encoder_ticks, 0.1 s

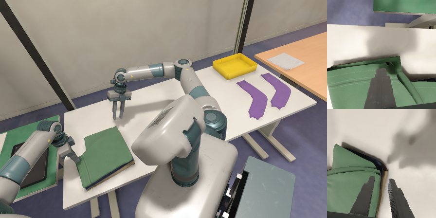R joints 85 53 -84 95 -76 73 -117, 649 -252 112, 6 42 -90, -39 -82 -41, 30. L joints 92 21 -94 87 -89 87 -49, 655 66 87, 0 0 -100, 91 -42 0, 0. Torso joints 641. Base. Camera -40 174 886, 43 -56 -71, -84 -53 -9
3015,2647,1094,3126,1178,2878,722,30,3092,2283,977,3034,1040,3033,1492,0,641,0,0,2048

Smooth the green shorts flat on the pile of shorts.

3015,2647,1094,3126,1178,2878,722,30,3082,2275,973,3021,1032,3025,1487,0,641,0,0,2048
